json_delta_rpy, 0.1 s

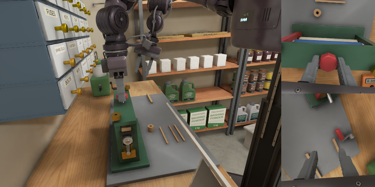R 492 -193 196, 34 3 -94, 89 -34 31, 39. L 596 47 190, 0 0 -100, 4 100 0, 34. Base. Camera 596 495 371, -12 -92 -38, -99 16 -7

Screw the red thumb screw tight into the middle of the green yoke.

{"left": {"rotation": {"roll": 0.1, "pitch": 0.1, "yaw": -10.6}, "grip": 0.28}}
